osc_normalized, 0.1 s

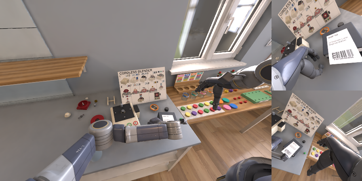R 400 -378 341, 0 0 -100, 100 0 0, 96, tips 15 -12 123, 21 106 124, 4 106 125, -13 107 122, -28 104 102. L 422 -182 57, 0 0 -100, -97 -26 0, 35, tips 15 -22 124, 24 -72 126, 6 -72 126, -10 -40 66, -21 -39 59. Base. Head -7 39. Camera 118 -14 656, 76 -10 -64, -13 -99 0

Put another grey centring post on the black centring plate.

[0.000, 0.000, 0.000, 0.000, 0.000, 0.000, -1.00, 0.000, 0.000, 0.000, 0.000, 0.000, 0.000, 0.000, 0.000, 0.000, 0.000, 0.000, 0.000, 0.000, 0.000, 0.000, 0.000, 0.000, 0.000, 0.000, 0.000, 0.000, 0.26, 0.000, 0.000, 0.000, 0.000, 0.000, 0.000, 0.000, 0.000, 0.000, 0.000, 0.000, 0.000, 0.000, 0.000, 0.000, 0.000, 0.000, 0.000, 0.000, 0.000]
